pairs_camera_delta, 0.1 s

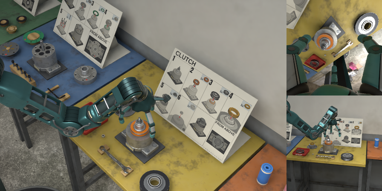R -5 95 1525, 1 69 72, -51 62 -59, 134, tips 0 -76 152, 66 38 152, -64 37 152. Camera 2177, 0 -69 -72

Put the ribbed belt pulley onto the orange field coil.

position x=+15 y=+39 z=-38 rotation rx=+0.0 ry=-1.3 rz=-0.9 grip=-1 thumb thumb_x=+0 thumb_y=+0 thumb_z=+0 index index_x=+0 index_y=+0 index_z=+0 middle middle_x=+0 middle_y=+0 middle_z=+0
